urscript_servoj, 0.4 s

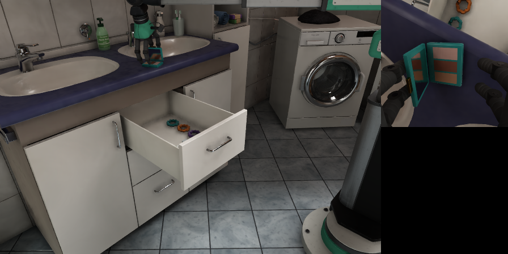R joints 56 227 265 -17 -92 -83, 523 -842 362, -27 -13 -96, 86 41 -30, 85, tips 18 -51 146, 18 50 146, -18 50 146, -18 -50 146. Torso joints 857. Camera 1246 146 688, -60 -63 -49, -71 70 -3
servoj([0.9846, 0.227, 0.265, -0.2976, -1.6103, -1.4401])
rq_move(83)
set_thumb([0.018, -0.051, 0.146])
set_index([0.018, 0.050, 0.146])
set_middle([-0.018, 0.050, 0.146])
set_ring([-0.018, -0.050, 0.146])
set_torso([0.857])

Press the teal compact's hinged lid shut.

servoj([0.9669, 0.229, 0.266, -0.2245, -1.6020, -1.4199])
